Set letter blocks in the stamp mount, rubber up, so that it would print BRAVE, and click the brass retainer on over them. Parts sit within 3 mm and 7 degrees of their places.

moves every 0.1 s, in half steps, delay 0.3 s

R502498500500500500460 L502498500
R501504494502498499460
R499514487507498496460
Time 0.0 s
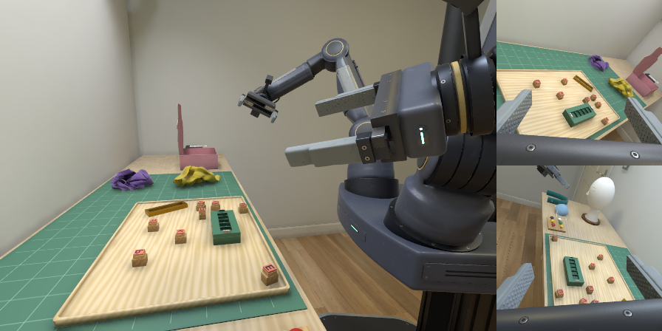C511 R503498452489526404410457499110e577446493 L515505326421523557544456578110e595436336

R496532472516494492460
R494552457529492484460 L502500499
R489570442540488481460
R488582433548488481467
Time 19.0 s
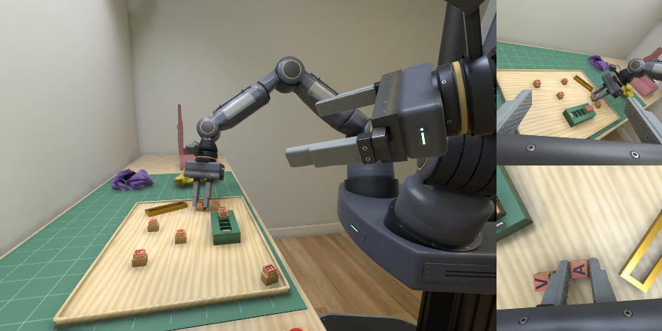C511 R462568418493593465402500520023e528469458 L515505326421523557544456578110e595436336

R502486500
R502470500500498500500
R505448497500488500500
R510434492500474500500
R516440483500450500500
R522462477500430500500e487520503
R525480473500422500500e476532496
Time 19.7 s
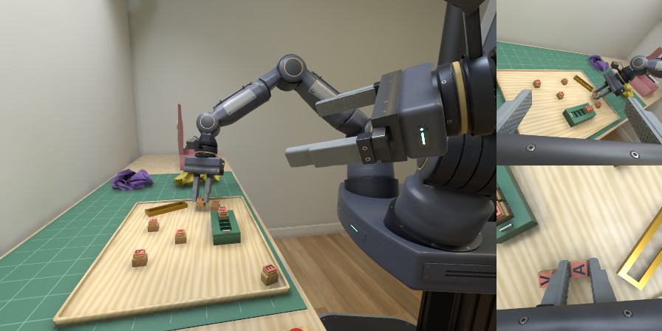C511 R462562417494593465401500517023e530467458 L515505326421523557544456578110e595436336

R525486475500422500500
R525488475500420500500
R524492477500420500500
R524494477502420500500
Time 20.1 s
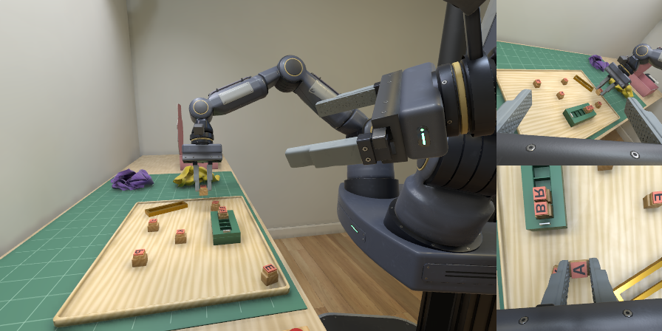C511 R466554413509593465404500473023e528469458 L515505326421523557544456578110e595436336

R526496478502418500500
R524498477500418498500
R522498479500418498500
R519498480500420500500
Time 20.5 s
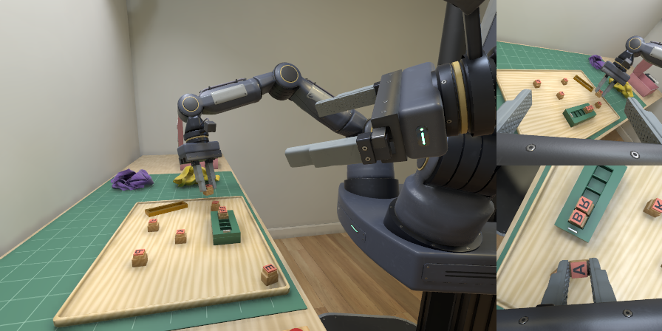C511 R470552408526593476433500426023e524475453 L515505326421523557544456578110e595436336

R521498480500420500500
R521500480500420500500
R517500481500422500500
R515498481500420500500
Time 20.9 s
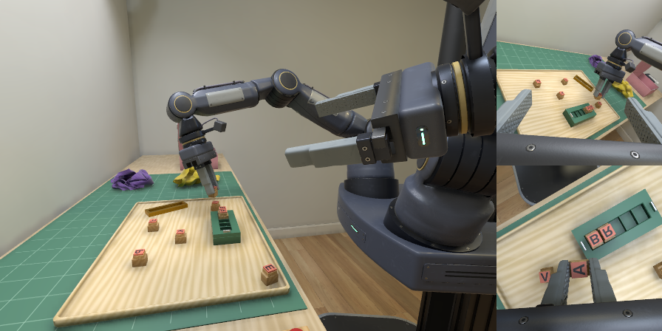C511 R474551403535593494484500401023e522481443 L515505326421523557544456578110e595436336

R515498481502420500500
R515500479502420500500
R513500479500418500500
R512500478500418500500
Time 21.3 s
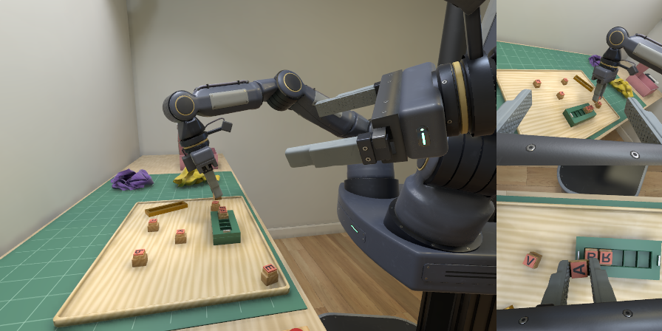C511 R478552399533593514540500409023e523483433 L515505326421523557544456578110e595436336

R512500478500420502500
R512502476500420500500e516478494
R512502474500420500500
R510506476500428500500
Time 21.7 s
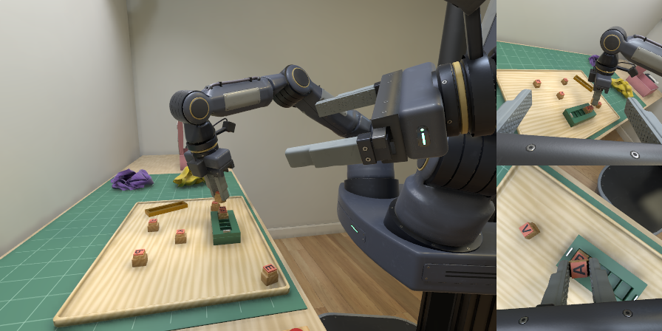C511 R480552395520593530584500445023e526480427 L515505326421523557544456578110e595436336

R509508480500438500500
R505510487500456500500
R504510493498472500500
R503506497498488500500
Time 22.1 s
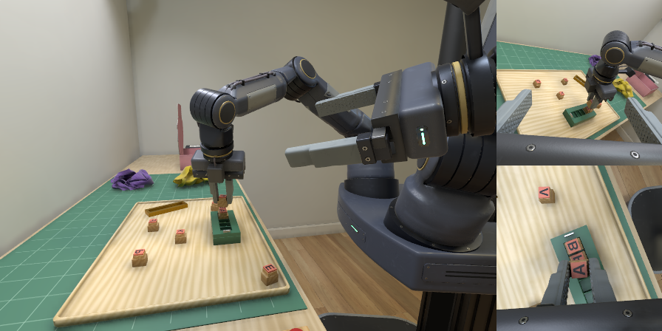C511 R482553389501593536600500497023e530475426 L515505326421523557544456578110e595436336

hold
hold
R502506500
R502514500
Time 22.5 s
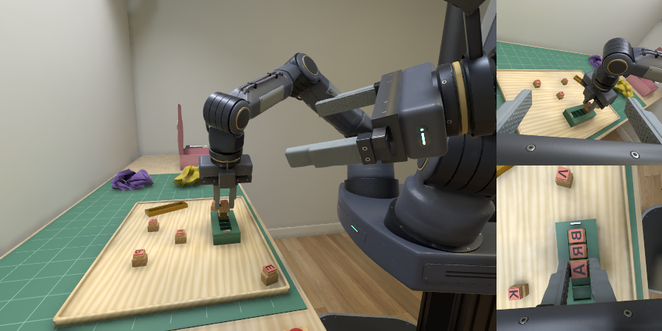C511 R483555387493593535598500520023e531474426 L515505326421523557544456578110e595436336

R502524500
R502530500
R502528500
R501522502
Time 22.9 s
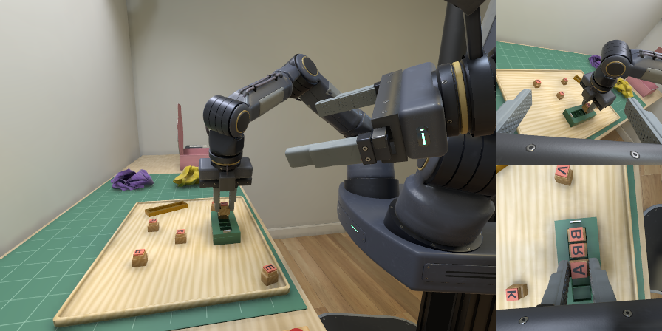C511 R483557387493593535598500520023e530474426 L515505326421523557544456578110e595436336

R501514502
R502512500
hold
hold
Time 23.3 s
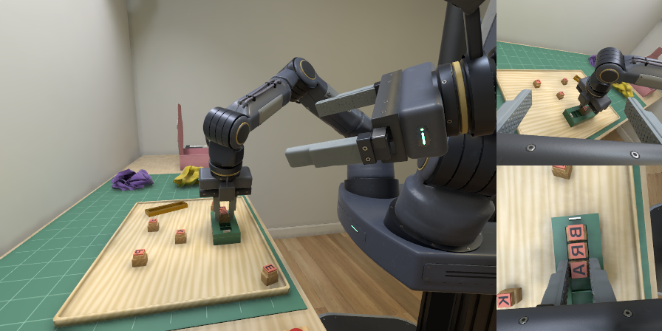C511 R483562387493593535598500520023e529477425 L515505326421523557544456578110e595436336

R502502500500500500514
hold
hold
hold
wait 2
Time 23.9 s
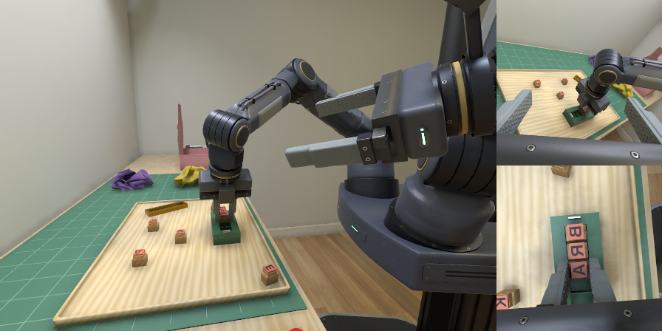C511 R483563387493593535598500520023e529478425 L516505326421523557544456578110e595436336

R506496501
R503486503
R500468508498500508500
R493450521494502517500
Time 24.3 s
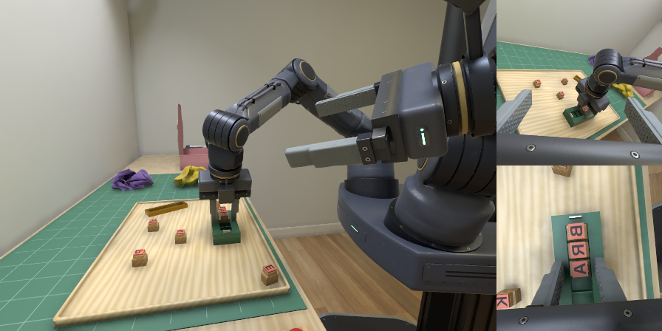C511 R482563387493593535598500520036e529478425 L515505326421523557544456578110e595436336

R485450537483506529500
R472468557467508541500
R469490569451510540500
R475504570440510527500
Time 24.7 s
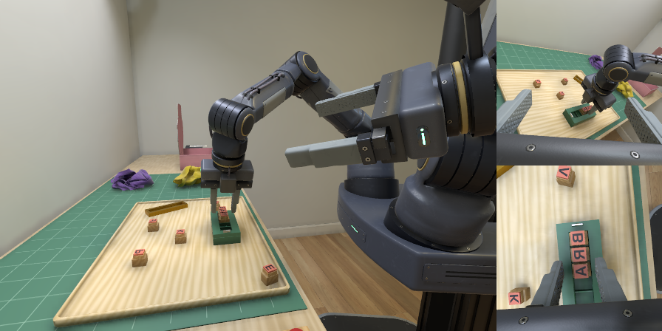C511 R482556389486594533598508519037e531472427 L515505326421523557544456578110e595436336

R479510569435512505500e509484650
R485514568434510484500
R486512567444510470500
R490510559458510463500
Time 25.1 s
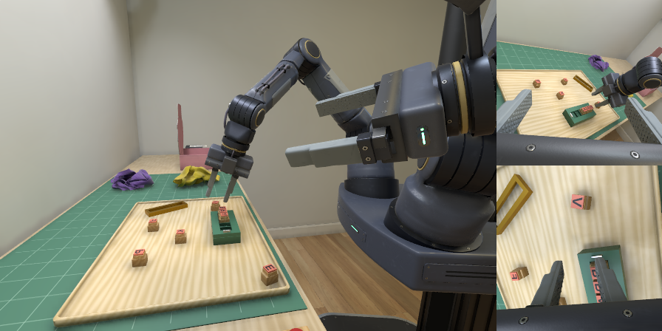C511 R476555402466594501594534504037e537458449 L516505326421523557544456578110e595436336

R494506548472508462500
R498504533484504471500
R500502516494502482500
R502500509
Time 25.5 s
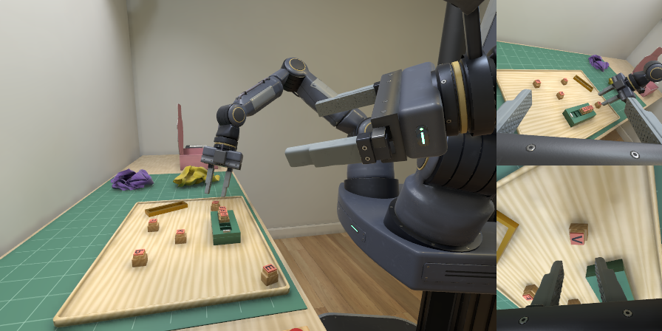C511 R473557415485594469598511487037e535465478 L515505326421523557544456578110e595436336

hold
R502498500
hold
R500504500
